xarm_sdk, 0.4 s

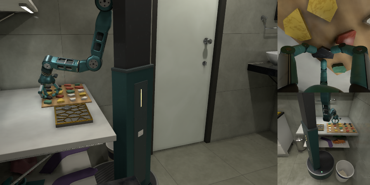R 407 210 19, 0 0 -100, -99 17 0, 42, tips 0 -29 137, 25 14 137, -25 15 136. Base. Camera -887 925 470, 59 -75 -29, -78 -62 1
arm.set_servo_cartesian([406.9, 210.4, 18.5, 179.9, 0.1, -99.6])
arm.set_gripper_position(240)
arm.move_thumb(0.0, -29.2, 136.7)
arm.move_index(25.0, 14.5, 136.7)
arm.move_middle(-25.4, 14.7, 136.4)
base.move(0.0, 0.0, 0.0)

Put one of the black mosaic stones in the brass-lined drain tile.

arm.set_servo_cartesian([407.0, 210.4, 16.8, 179.9, 0.1, -99.5])
arm.set_gripper_position(177)
arm.move_thumb(0.0, -26.6, 136.8)
arm.move_index(19.4, 11.4, 136.8)
arm.move_middle(-21.9, 13.2, 136.4)
base.move(0.1, 0.0, 0.0)
